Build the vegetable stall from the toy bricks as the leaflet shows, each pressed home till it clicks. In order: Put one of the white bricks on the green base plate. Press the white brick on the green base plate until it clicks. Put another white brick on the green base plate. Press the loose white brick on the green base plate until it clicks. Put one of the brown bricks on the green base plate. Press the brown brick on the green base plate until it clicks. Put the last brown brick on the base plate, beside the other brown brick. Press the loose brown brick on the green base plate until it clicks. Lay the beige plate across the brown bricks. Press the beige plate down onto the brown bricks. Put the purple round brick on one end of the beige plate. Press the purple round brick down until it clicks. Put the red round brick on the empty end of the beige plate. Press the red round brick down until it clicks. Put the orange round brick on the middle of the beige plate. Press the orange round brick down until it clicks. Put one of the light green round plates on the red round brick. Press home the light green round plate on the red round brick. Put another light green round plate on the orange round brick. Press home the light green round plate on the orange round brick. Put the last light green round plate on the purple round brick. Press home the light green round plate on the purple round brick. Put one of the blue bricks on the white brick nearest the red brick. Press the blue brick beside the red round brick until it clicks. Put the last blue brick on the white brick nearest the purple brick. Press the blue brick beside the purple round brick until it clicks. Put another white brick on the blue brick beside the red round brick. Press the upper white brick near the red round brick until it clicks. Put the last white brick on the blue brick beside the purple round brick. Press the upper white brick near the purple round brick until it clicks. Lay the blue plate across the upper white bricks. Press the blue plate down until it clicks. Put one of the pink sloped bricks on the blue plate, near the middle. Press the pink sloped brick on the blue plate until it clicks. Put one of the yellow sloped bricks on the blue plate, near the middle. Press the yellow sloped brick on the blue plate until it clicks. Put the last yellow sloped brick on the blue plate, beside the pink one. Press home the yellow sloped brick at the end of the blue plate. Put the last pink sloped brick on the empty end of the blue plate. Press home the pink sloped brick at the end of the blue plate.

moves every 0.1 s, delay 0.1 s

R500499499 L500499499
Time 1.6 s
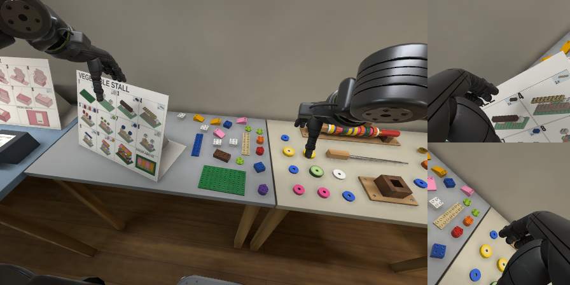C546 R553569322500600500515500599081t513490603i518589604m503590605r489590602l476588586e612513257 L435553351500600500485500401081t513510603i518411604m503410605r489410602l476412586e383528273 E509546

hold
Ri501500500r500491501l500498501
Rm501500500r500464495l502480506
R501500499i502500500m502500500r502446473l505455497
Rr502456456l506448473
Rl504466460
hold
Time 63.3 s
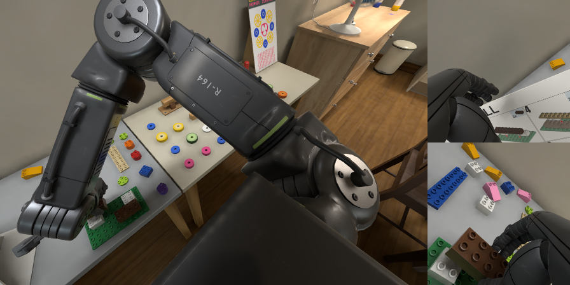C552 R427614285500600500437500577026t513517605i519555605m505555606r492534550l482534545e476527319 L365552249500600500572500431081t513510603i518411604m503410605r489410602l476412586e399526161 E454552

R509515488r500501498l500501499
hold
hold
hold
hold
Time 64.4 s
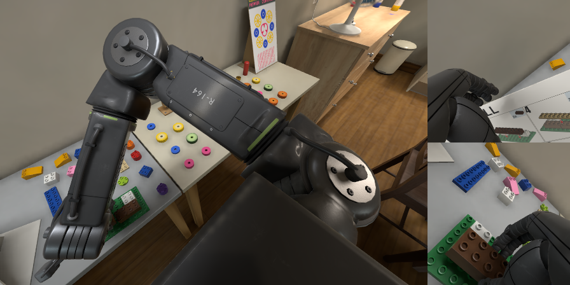C552 R429621281500600500433500575026t513517605i519555605m505555606r492535548l482534543e474537320 L365552249500600500572500431081t513510603i518411604m503410605r489410602l476412586e399526161 E454552

R502508502e501513506
R501505501
R501504500
R501505500
R501504500
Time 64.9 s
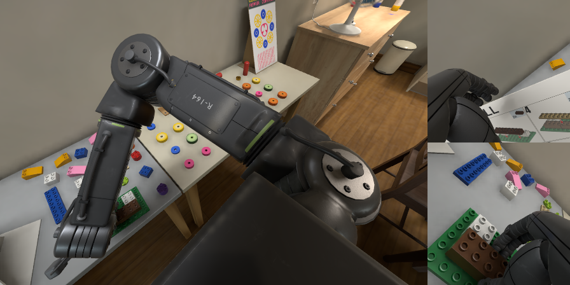C552 R430625281500600500434500575026t513516605i519555605m505555606r492535548l482534543e474541321 L365552249500600500572500431081t513510603i518411604m503410605r489410602l476412586e399526161 E454552

hold
R501503500
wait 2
R501502500t501513498i500494499m500494498
R501501500t500501500i500500501m500500501
Rt500499500i500501500m500501500
R501499500t500499500i500502500m500502500
R502492500t500499499i500502499m500502499e500490497
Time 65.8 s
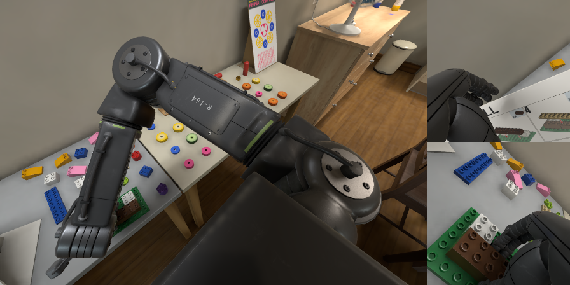C552 R429625281500600500434500575030t512514605i520557606m505556606r492535548l482534543e474541321 L365552249500600500572500431081t513510603i518411604m503410605r489410602l476412586e399526161 E454552

R502484499t500498500i500503500m500503500e502483498
R503478495t500493500i500509500m500510500r500500502l500500501e502480496
R504477489t500496500m500509500r500499505l500499504
R505483482t500499500
R506492477t500502500l500499502e490492483
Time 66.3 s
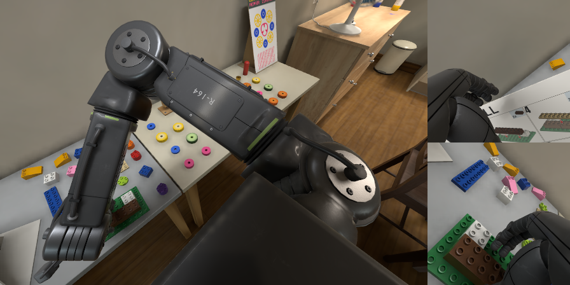C552 R430619280500600500434500575044t512509605i520565606m506566606r492534551l482534546e474535320 L365552249500600500572500431081t513510603i518411604m503410605r489410602l476412586e399526161 E454552

R505501480r500500502l500500501e488497481
R504507485t500502500r500500502l500500501
R503511492l500500502
R502512497r500500502
R502513500l501499502
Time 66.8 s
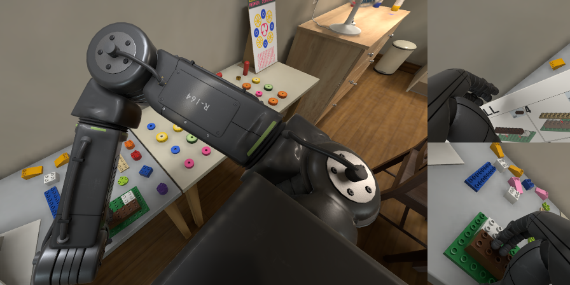C552 R431620273500600500434500575042t512512605i520566605m505566605r492534554l481533548e470535314 L365552249500600500572500431081t513510603i518411604m503410605r489410602l476412586e399526161 E454552

R501514500
R502517500l501500501
R501518500m500502501
R502517501i501502500
R502515501i501503501
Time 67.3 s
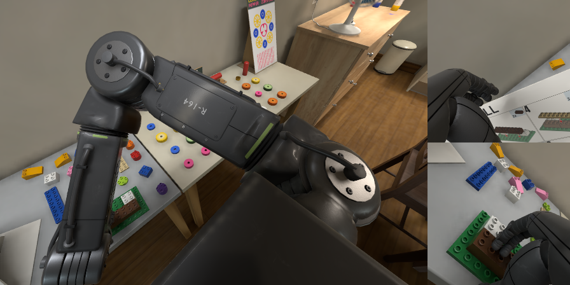C551 R430622274497600502434496575040t512512605i519565605m505565603r492534555l482533550e468537314 L365552249500600500572500431081t513510603i518411604m503410605r489410602l476412586e398526162 E454552

R502508501i501503501m500504503
R501500501m500504504
R501492501i501503501e505491505
R501485501m500504504e506487504
R501485501i501503501e505487503
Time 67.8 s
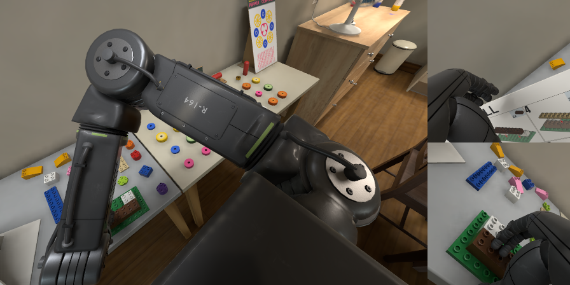C552 R431620273499600501434499575043t512512605i520568606m505568607r492534555l482533550e470535314 L365552249501600500572499431081t513510603i518411604m503410605r489410602l476412586e399526161 E454552

Ri499500500m500501500
Ri499499500m500498498
hold
R501499500i500499500
hold
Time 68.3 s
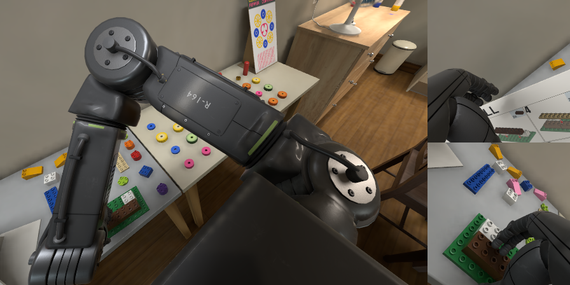C552 R431618273500600500434500575043t512512605i520567606m505567606r492534555l482533550e471533314 L365552249500600500572500431081t513510603i518411604m503410605r489410602l476412586e399526161 E454552

E503500
E519499
E548498
E582496
E606495
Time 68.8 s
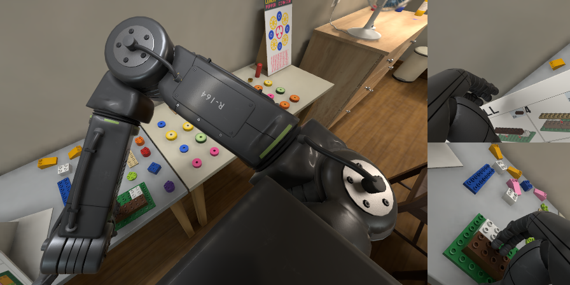C551 R439618284500600500447500585042t512512605i520567606m505567606r492534555l482533550e485533318 L370552270500600500560500420081t513510603i518411604m503410605r489410602l476412586e389526178 E463551

E612495
E597496
E565497
hold
hold
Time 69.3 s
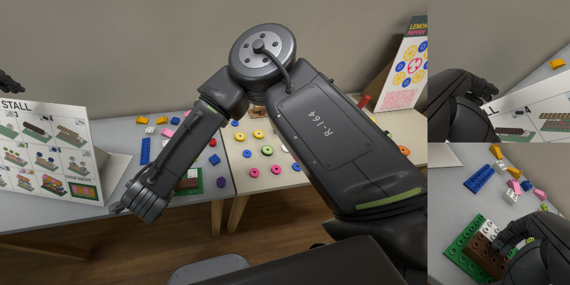C550 R468618305500600500489500599042t512512605i520567606m505567606r492534555l482533550e524534316 L400552324500600500519500402081t513510603i518411604m503410605r489410602l476412586e376526233 E489550

hold
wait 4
Lm500503500
Li498500500m500520498r500513501l500504502
Li496500500m501543483r500537494l502524506
Li496500500m502547463r502553471l505549493
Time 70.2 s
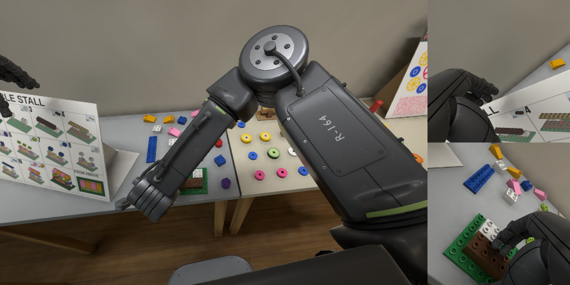C550 R469618306500600500491500600042t512512605i520567606m505567606r492534555l482533550e525534315 L401552325500600500517500402081t513510603i517411604m503423605r489417603l476415587e376526234 E490550

Li497500500m501530463r502541456l506550469
Lm501511477r502520464l504529462
Ll501507472
Lm500501495l500500488
R501499499t500498500i500501500m500501500 L502499499t500499500i500501500r500500495l500500495
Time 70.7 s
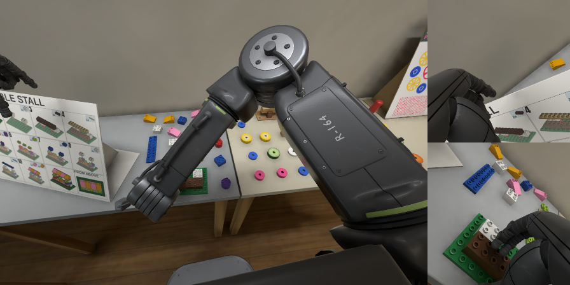C550 R469618306500600500491500600042t512512605i520567606m505567606r492534555l482533550e525534315 L401552325500600500517500402061t513511603i513411604m505463566r491467560l482467554e376526234 E490550

R502490499t500494500i500505500m500506500 L510502503t500493501i500507501r500499496
R502478500e507484498 L520506508500501500500t500490499i500511496e503497513
R506463503500499500500e517472497 L535511514500502500500t500488494i500510495
R510452506500497500500e522454490 L547515520500504500500t500493495i500506494
R521448513500494500500e534440483 L557518524501508500500t500496494i500504494
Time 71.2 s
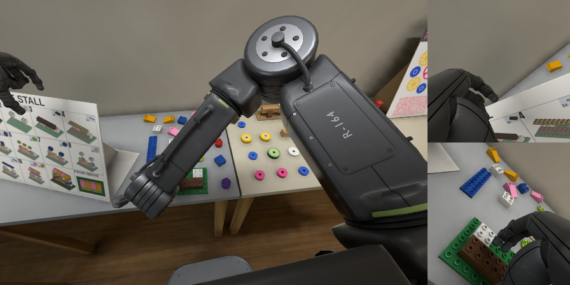C550 R469613306500600500491500600053t512507605i520572606m505572606r492534555l482533550e527530315 L406554327500600500517500401044t513500603i513423602m505463562r491466556l482467550e378525238 E490550

R533449521500491500500e552441483 L564521527501512500500t500497498i500502499
R545461529500487500500e570458489 L567523529501516500500t500491499i500508499m500500498r500500498l501500499
R554474535499484500500e586482497 L570523530500520500500t500499499i500501500m500501500r500500499l501500500
R560487539499483500500e594501499 L571524531500525500500t500495499i500505499m500500499r500500499l500500499
R563494541500482500500e596511495 L571524531500529499500t500492499i500508498m500500497r500500498l500500498
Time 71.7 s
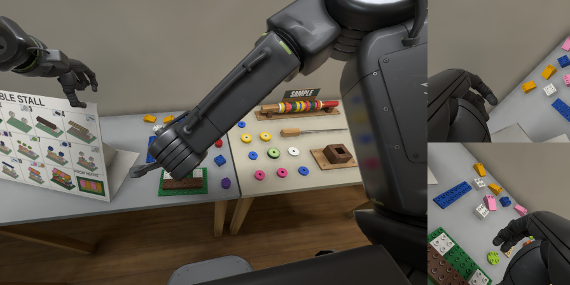C550 R481596315500600500478500598053t512506605i520572606m505573606r492534555l482533550e548511311 L429562338499600500501500400032t513492598i513430598m505463561r492466555l482467550e385517254 E490550

R563498541501482500500e593517488 L570524530501533499500t500490499i501510498m500500497
R563499541501481500500e593527482 L569524529501537499500t500506498i500494499m500500502r500500501l500500501
R563500541501481500500e591540477 L568524529501541499500i499490500
R563501541500481500500e585551473 L567523529501544499500t500509499
R560505539500483500500e571551472 L565522529501546499500
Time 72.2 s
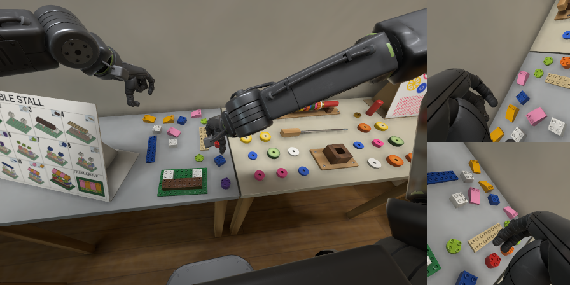C550 R507594333500600499452500588053t512506605i520572606m505573606r492534555l482533550e592523304 L458572351499600499452499412034t513493595i513428596m505463562r492466555l482467550e399521278 E490550

R554508536501485500500e554545474 L561522527501547499500
R542513527501488499500e536537481 L557529525501547498500
R529516518501492499500 L552538523501546498500
R517514510501495499500 L545551519500541498500
L537561515500536498500
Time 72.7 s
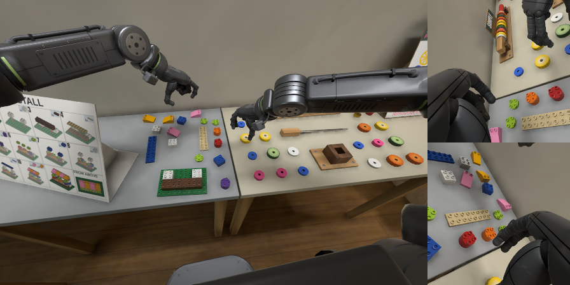C550 R525599345500600499437500578053t512506605i520572606m505573606r492534555l482533550e607536297 L480584362499600499410498456037t513495595i512427596m505463563r492466555l482467550e416539296 E490550

L527569510501527499500
L519573507501520499500e541550514
L512571504501513499500
L507566502501508500500
L504554500
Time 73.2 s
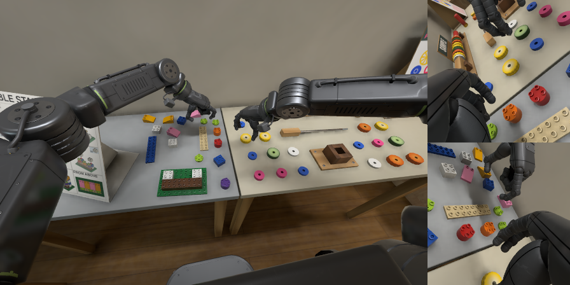C550 R526600346500600500436500577053t512506605i520572606m505573606r492534555l482533550e607537296 L490611366500600499401500488037t513495595i512427596m505463563r492466555l482467550e432559302 E490550

L501542499
L499526498
L499514498
hold
hold
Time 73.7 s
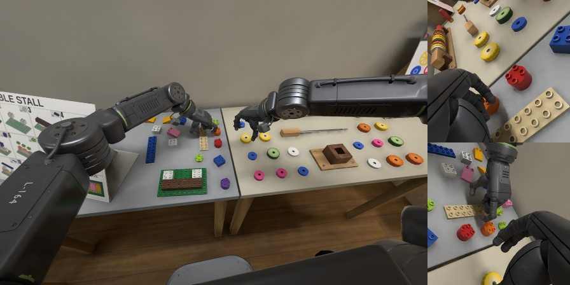C550 R526600346500600500436500577053t512506605i520572606m505573606r492534555l482533550e607537296 L491625366500600500401500490037t513495595i512427596m505463563r492466555l482467550e435566302 E490550

hold
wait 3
R498499499 L499498498
hold
R498499498 L499498498
L499498498
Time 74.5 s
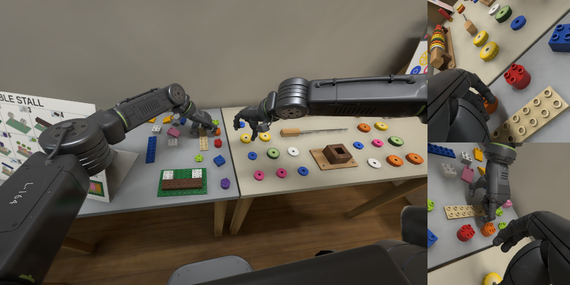C550 R526600346500600500436500577053t512506605i520572606m505573606r492534555l482533550e607537296 L491625366500600500401500490037t513495595i512427596m505463563r492466555l482467550e434566302 E490550

hold
R499499499
hold
Lt499499498i500501498
L498503498500501500500t500495495i501505495
L498507498
L498513498t500496497
L498517499t500496499i500503499m500500499
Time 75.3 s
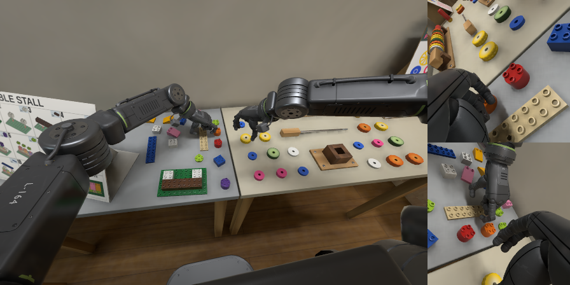C550 R526600346500600500436500577053t512506605i520572606m505573606r492534555l482533550e607537297 L490626366500600500400500491030t513490591i513432591m505463563r492466555l482467550e435567302 E490550

L499517499t500499500i500501500m501500500
L499514499
L499510499t500501500
L499508498
Lm499500500
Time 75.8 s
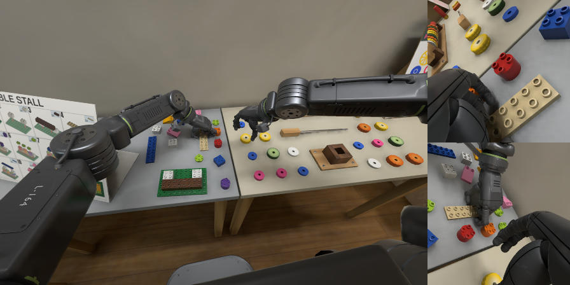C550 R526600346500600500436500577053t512506605i520572606m505573606r492534555l482533550e607537297 L490632366500600500400500491028t513488591i513433591m506463563r492466555l482467550e437570301 E490550

hold
hold
Lt500499500i500501501
Lt501495500i500504501
hold
Li501505501
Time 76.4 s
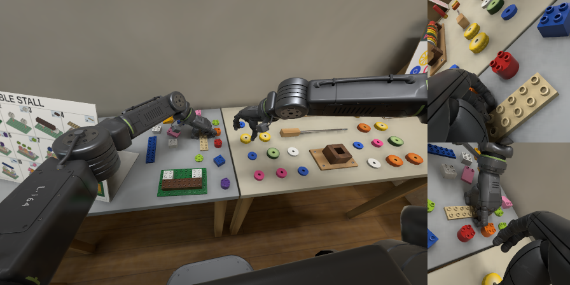C550 R526600346500600500436500577053t512506605i520572606m505573606r492534555l482533550e607537297 L490632366500600500400500491025t513486590i513434591m505463562r492466555l482467550e437571302 E490550

Lt500498500i500505501
hold
Lt500499500i500505501
Lt500498500i500505501
hold
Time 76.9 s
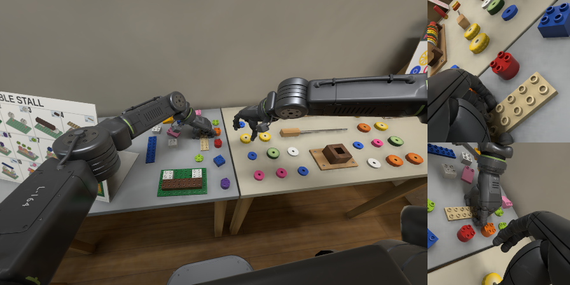C550 R526600346500600500436500577053t512506605i520572606m505573606r492534555l482533550e607537297 L490632366500600500400500491019t513483590i514439591m505463562r492466555l482467550e437571301 E490550

Lt500497500i500502501
Lt500498499i500503499
Lt501494498i501506498m500500497r500500498l501500498
Lt501491497i502510496
Li501509498r500500497
Lt501491498i501510498m500500497l501500498
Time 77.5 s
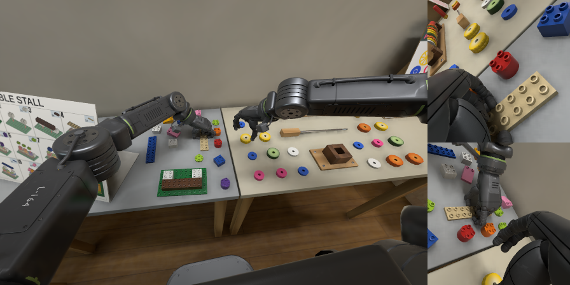C550 R526600346500600500436500577053t512506605i520572606m505573606r492534555l482533550e607537297 L490632366500600500400500491016t514481590i514441590m505463560r492466554l482467548e437571301 E490550

Lr500500498
Lm501500497r500500498l500500498
Lt501490497i502510497m501500497r500500498l500500498
hold
Lm500500498r500500498l500499498
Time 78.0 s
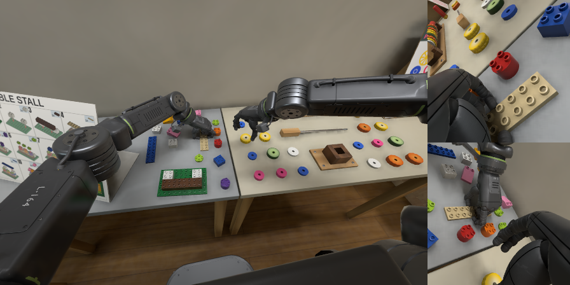C550 R526600346500600500436500577053t512506605i520572606m505573606r492534555l482533550e607537297 L490632366500600500400500491016t514481590i514441591m506463556r492466551l482467546e437571301 E490550

hold
Lm500499498r500499498
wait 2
L499490498
L499478497500499500500e489484501
L497462491500493500500r500499499l500499499
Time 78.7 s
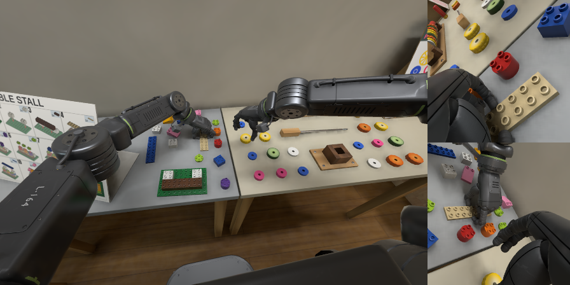C550 R526600346500600500436500577053t512506605i520572606m505573606r492534555l482533550e607537296 L490630366500600500400500490016t514481591i515441591m506462553r492466548l482466544e436569301 E490550

L494454482500486500500
L490457468500475500500
Re499499501 L487466457500466500500e440443481
L486479450500461499500
L486488447500460498500e468434480
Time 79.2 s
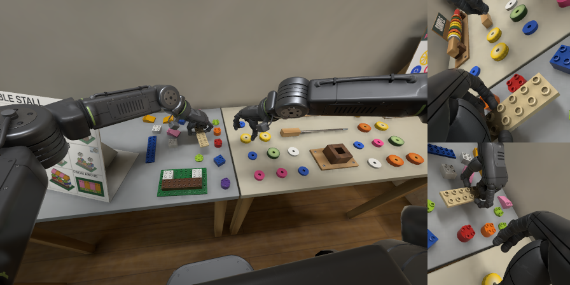C550 R526600346500600500436500577053t512506605i520572606m505573606r492534555l482533550e607537296 L487616356497600501409498458016t514481591i515441591m506462553r492465547l482465543e416550297 E490550

L486495445499461498500e475449480
L486498445499460498500e475473481
L486499445499459498500
L486499446500456498500
L486499447501455498500
